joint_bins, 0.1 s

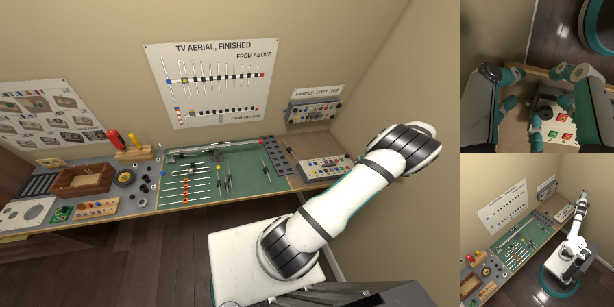R joints 69 50 68 0 61 -116, 298 -629 68, 0 0 -100, 69 73 0, 71, tips 0 -40 147, 38 -12 146, 24 33 147, -30 39 148, -38 -12 147. Torso joints 665. Base. Camera 17 165 758, 63 -14 -77, -23 -97 0

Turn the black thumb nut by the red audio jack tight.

129 125 133 128 126 127 101 128 128 128 128 128 128 128 128 128 129 127 128 128 128 128 128 128 128 128
